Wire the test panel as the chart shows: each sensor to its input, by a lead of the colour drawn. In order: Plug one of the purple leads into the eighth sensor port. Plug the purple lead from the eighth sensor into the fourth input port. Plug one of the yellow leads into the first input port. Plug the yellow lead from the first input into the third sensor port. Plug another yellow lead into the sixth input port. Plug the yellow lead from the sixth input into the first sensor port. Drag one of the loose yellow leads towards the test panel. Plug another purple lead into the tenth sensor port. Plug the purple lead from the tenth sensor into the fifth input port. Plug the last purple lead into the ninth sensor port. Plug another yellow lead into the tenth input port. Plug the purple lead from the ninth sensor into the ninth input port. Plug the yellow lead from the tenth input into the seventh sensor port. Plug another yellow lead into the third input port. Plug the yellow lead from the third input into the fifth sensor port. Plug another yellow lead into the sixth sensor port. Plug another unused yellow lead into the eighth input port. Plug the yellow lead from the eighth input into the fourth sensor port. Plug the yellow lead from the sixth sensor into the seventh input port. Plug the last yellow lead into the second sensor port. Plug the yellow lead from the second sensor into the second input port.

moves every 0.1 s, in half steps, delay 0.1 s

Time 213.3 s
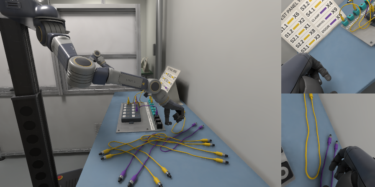C514 R539583429513597478586500552018t516522606i517568608m507544574r490540566l479539560e442512395 L428552589500600500400500506013t515473625i515434625m506456575r490460566l478461559e371548544

Rt500502500r501500500
Rt500503499i500497499m500500499r501500499l500500499
Rt500505498i501493497m500500497r500500497l500500497
Rt501500500i500499500m499500500r499500500l500500501
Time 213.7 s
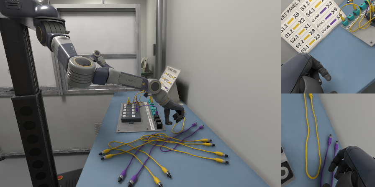C514 R539583429513597478586500552015t517525606i517566608m507544574r490540566l479539559e442512395 L428552589500600500400500506013t515473625i515434625m506456575r490460566l478461559e371548544

Rt500500501i499503501r500500501l500500501
Rm500500502
hold
hold
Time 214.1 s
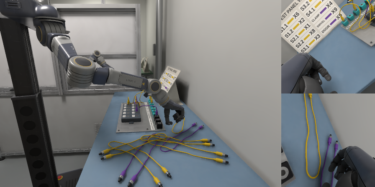C514 R539583429513597478586500552013t517527606i517566608m506544574r490540566l479539559e442512395 L428552589500600500400500506013t515473625i515434625m506456575r490460566l478461559e371548544

hold
hold
hold
hold
hold
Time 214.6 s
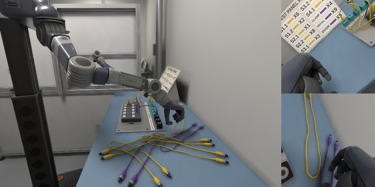C514 R539583429513597478586500552013t517527606i517567608m506544574r490540566l479539559e442512395 L428552589500600500400500506013t515473625i515434625m506456575r490460566l478461559e371548544

hold
hold
hold
hold
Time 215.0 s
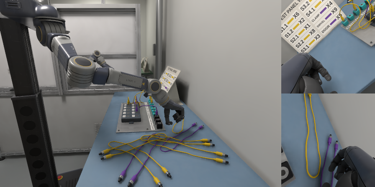C514 R539583429513597478586500552013t517527606i517567608m506544574r490540566l479539559e442512395 L428552589500600500400500506013t515473625i515434625m506456575r490460566l478461559e371548544

hold
hold
hold
hold
